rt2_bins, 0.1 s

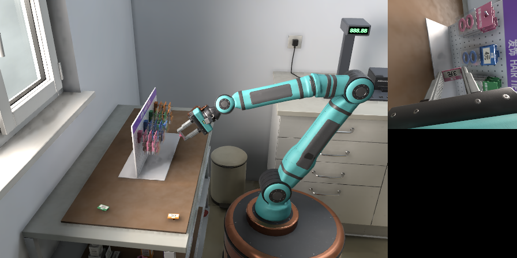R 476 136 957, 76 36 -55, 53 14 83, 39. Camera 76 1535 1768, 21 -85 -48, -97 -24 -1

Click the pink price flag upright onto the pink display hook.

0 128 134 130 119 114 136 188
